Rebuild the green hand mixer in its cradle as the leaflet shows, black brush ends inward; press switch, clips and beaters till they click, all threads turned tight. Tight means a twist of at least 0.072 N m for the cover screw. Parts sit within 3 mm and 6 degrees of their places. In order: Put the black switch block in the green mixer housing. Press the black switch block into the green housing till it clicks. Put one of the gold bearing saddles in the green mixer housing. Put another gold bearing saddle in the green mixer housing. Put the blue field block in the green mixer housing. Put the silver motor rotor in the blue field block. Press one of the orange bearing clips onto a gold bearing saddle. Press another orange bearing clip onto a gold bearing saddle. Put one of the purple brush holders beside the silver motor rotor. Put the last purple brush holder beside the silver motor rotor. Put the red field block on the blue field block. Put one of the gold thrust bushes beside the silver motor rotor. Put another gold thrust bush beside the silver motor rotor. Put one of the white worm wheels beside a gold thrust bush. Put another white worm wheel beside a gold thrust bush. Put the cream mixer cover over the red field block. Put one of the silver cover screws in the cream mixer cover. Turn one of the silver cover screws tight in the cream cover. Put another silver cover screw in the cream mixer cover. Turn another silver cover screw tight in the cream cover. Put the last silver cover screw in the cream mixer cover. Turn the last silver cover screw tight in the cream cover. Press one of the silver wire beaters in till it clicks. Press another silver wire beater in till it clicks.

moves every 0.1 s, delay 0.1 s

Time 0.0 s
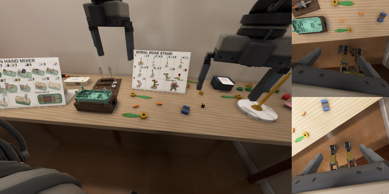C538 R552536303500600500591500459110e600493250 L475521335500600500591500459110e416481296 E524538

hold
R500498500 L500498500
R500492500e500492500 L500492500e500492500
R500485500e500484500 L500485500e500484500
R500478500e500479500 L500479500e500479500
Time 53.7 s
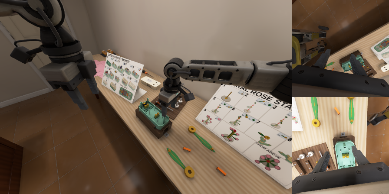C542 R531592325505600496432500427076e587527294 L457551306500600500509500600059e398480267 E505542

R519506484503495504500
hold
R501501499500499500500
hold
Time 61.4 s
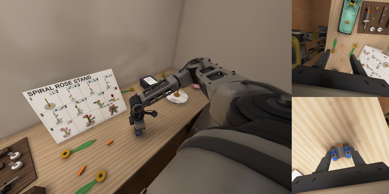C542 R491630324501600500528500404055e553543339 L416551253500600500437500577059e401480185 E460542

R500472500500501500500
R499459503500506501500
R498452506500514500500
R496446512500526500500
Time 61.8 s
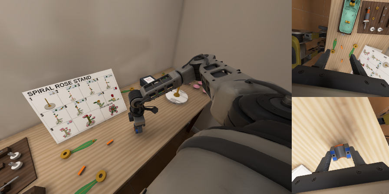C542 R491620325500600500524500403055e557539339 L416551253500600500437500577059e401480185 E460542

R494444517500537500500e504478500
R494444519500541500500e503477501
R494447518500540500500e500479500 Le501500500
R495456515500533500500
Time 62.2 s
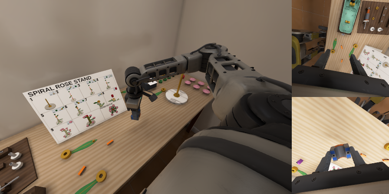C542 R488597331500600500476500403055e559530339 L416552253500600500437500577059e401480185 E460542

R496468511500524500500
R498483506500513500500
hold
hold
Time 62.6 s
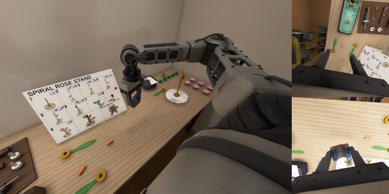C542 R487582336500600500442500418055e559525339 L416551253500600500437500577059e401479185 E460542

hold
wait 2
B500500504
B500500511
B500500519
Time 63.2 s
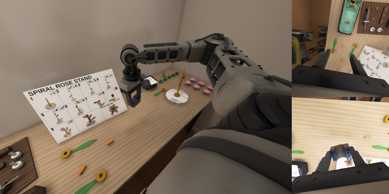C542 R487582336500600500442500418055e560525338 L416551253500600500437500577059e401479185 E460542

B500500527
R499499499 L500500499 B500500535
B500500542
R499499500 B500500549
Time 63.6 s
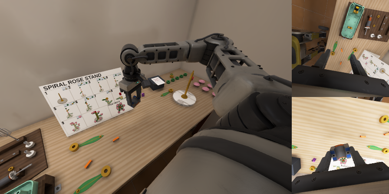C542 R487582336500600500442500418055e561525338 L416551253500600500437500577059e401479186 E460542

B500500555
B500500561
L499500499 B500500566
B500500571
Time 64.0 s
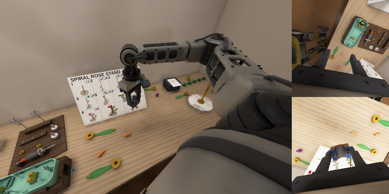C542 R487582336500600500442500418055e562525337 L416551253500600500437500577059e401479187 E460542

R499499499 B500500575
B500500578
B500500580
B500500582
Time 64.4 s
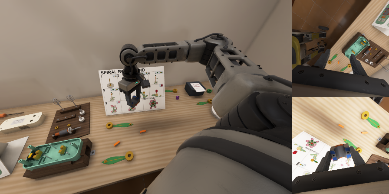C542 R486582336500600500442500418055e562525337 L415551253500600500437500577059e400480187 E460542

B500500584
B500500584
B500500583
B500500581
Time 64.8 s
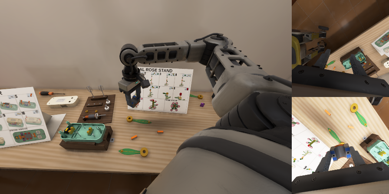C542 R486582336500600500442500418055e562525337 L415551253500600500437500577059e400480187 E460542

B500500580
B500500577
B500500573
B500500569
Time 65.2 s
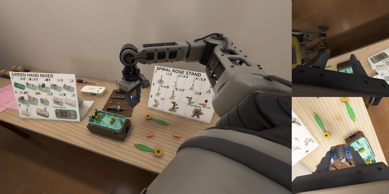C542 R486582336500600500442500418055e562525337 L415551253500600500437500577059e400480187 E460542

B500500564
B500500558
R501500500 B500500552
B500500546
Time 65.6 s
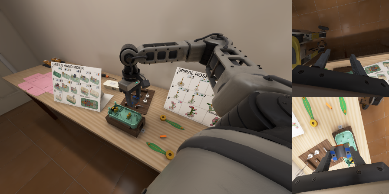C542 R486582336500600500442500418055e561525338 L415551253500600500437500577059e401480186 E460542

B500500539
L501500501 B500500532
B500500524
R501499501 B500500516
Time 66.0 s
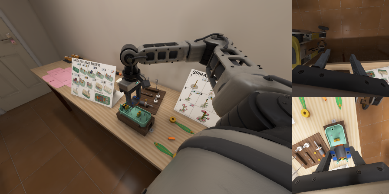C542 R487582336500600500442500418055e560525338 L416551253500600500437500577059e401479185 E460542

B500500508
R501499500
hold
hold
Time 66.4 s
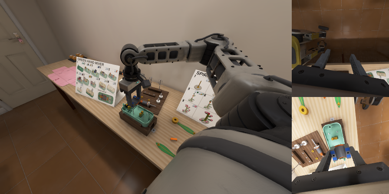C542 R487582336500600500442500418055e559525339 L416551253500600500437500577059e401479185 E460542

hold
R500511512
R500523522
R500531520
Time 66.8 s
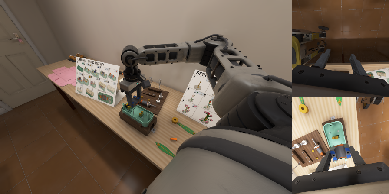C542 R487585339500600500442500418055e559525339 L416551253500600500437500577059e401479185 E460542

R499529511
R499518503
R500506501
R500500500
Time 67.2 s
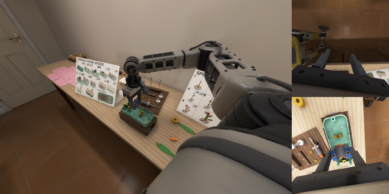C542 R487595343500600500442500418055e558530339 L416551253500600500437500577059e401479185 E460542

hold
hold
R500504500
R500508500
R500510500
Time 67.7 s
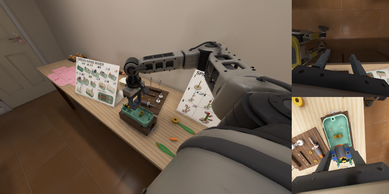C542 R487597343500600500442500418055e558530339 L416551253500600500437500577059e401479185 E460542

R500510500
R500513499
R500516499
R500517500
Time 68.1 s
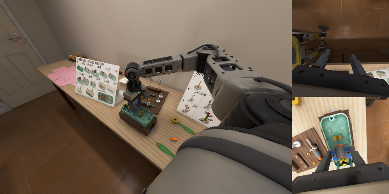C542 R487602343500600500442500418055e558532339 L416551253500600500437500577059e401479185 E460542

R500517500
R500514500
R500511500
R500505500
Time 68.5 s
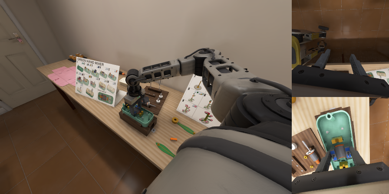C542 R487609343500600500442500418055e556535339 L416551253500600500437500577059e401479185 E460542

hold
hold
R500502500500501499510
R500502500500501499505
R500502500500500500500
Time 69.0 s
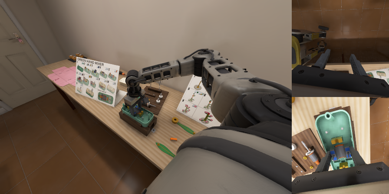C542 R487609343500600500442500419055e556536339 L416551253500600500437500577059e401479185 E460542

hold
hold
R500500500
R500493500
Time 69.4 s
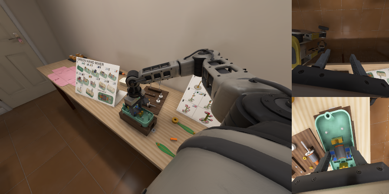C542 R487610343500600500442500419060e556536339 L416551253500600500437500577059e401479185 E460542

R500481500
R500470500e505486500
R500465500e505483500
R502467508500499500500
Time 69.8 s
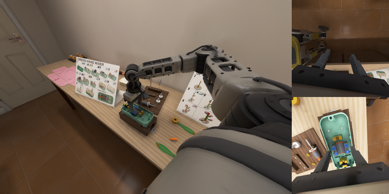C542 R487601343500600500442500419060e557533339 L416551253500600500437500577059e401479185 E460542

R505474520500497500500
R510487534500495500490
R513504546500494500500
R514515552500493500500
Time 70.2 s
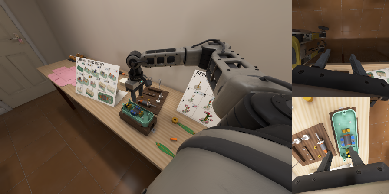C542 R490592354500600500446500416050e560529339 L416551253500600500437500577059e401479185 E460542

R514519553500492500500
R512526546500493500500
R509537533501495500500
R505541519
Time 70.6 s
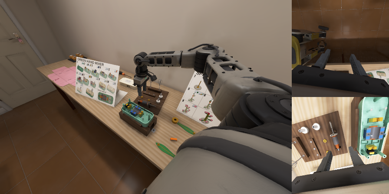C542 R495602375500600499455499411050e557532339 L416551253500600500437500577059e401479185 E460542

R502537508
R500525502
R500511500
hold
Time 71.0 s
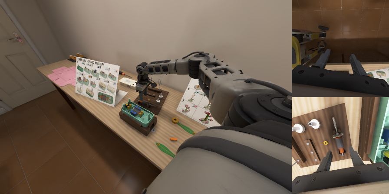C542 R496615378500600500456500410050e553538339 L416551253500600500437500577059e401479185 E460542

hold
hold
R499510500
R499519500
R499521500
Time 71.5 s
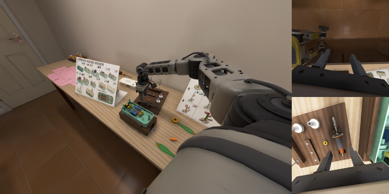C542 R496617378500600500456500410050e553539339 L416551253500600500437500577059e401479185 E460542

R500518501
R500517500
R500514500
R500509500
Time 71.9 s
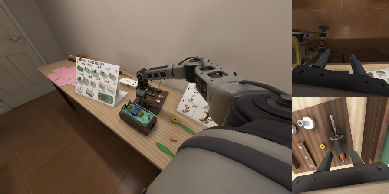C542 R496625378500600500456500410050e550543339 L416551253500600500437500577059e401479185 E460542

hold
hold
R500499500500500500460
R500499500500500500460
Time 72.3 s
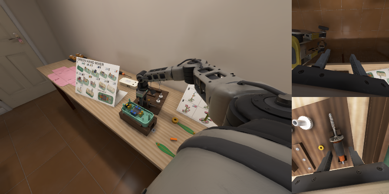C542 R496627378500600500456500410050e550544339 L416551253500600500437500577059e401479185 E460542

R500500500500500500471
hold
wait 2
R500487500e502490502
R500472500
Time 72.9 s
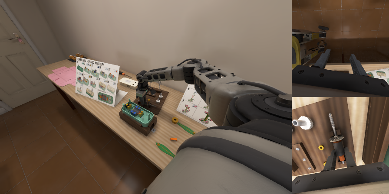C542 R496627378500600500456500410025e550544339 L416551253500600500437500577059e401479185 E460542

R500457500
R499451496
R493450485499502500500
R488454471499505500500
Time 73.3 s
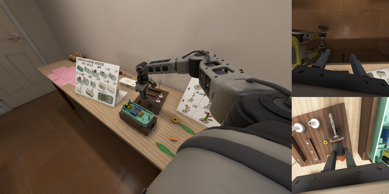C542 R496611377500600500456500410025e554536339 L416551253500600500437500577059e401479185 E460542

R484461460500506499500
R481467454500507499500
R479470451499507500500
R480475453499507500500
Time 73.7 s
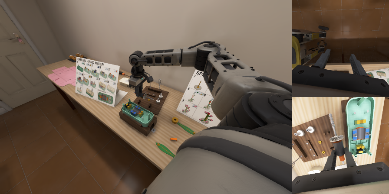C542 R489594362500600501449501414025e557530339 L416551253500600500437500577059e401479185 E460542

R486497465500505500500
R492521479500503500500e492505501
R496532491e494508501
R498528498
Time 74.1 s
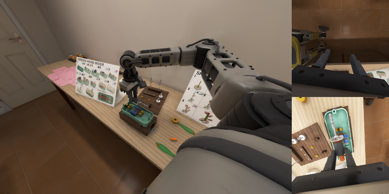C542 R483592347500600501442501418025e554529340 L416551253500600500437500577059e401479185 E460542

R500516500
hold
hold
hold
